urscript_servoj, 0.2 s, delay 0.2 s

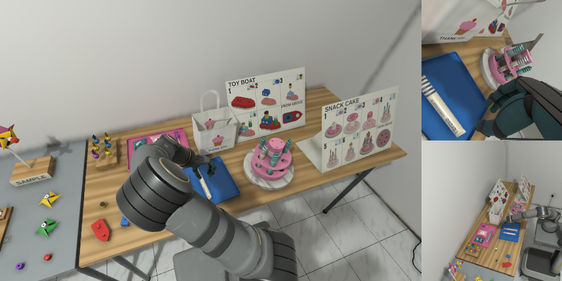R joints -62 44 -50 109 -3 57 97, 409 22 121, -22 -4 -97, 13 -99 1, 24, tips 13 21 105, 18 57 106, 3 57 105. Torso joints 563. Base. Camera 15 135 773, 63 -22 -75, -33 -94 0
servoj([-1.0736, 0.7747, -0.8658, 1.9108, -0.0608, 0.9955, 1.6865])
rq_move(181)
set_thumb([0.013, 0.021, 0.105])
set_index([0.018, 0.057, 0.106])
set_middle([0.003, 0.057, 0.105])
set_torso([0.563])
set_base([0.000, 0.000, 0.0000])

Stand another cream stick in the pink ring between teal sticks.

servoj([-1.0708, 0.7722, -0.8671, 1.9143, -0.0616, 0.9914, 1.6832])
set_base([0.021, 0.073, 0.0012])
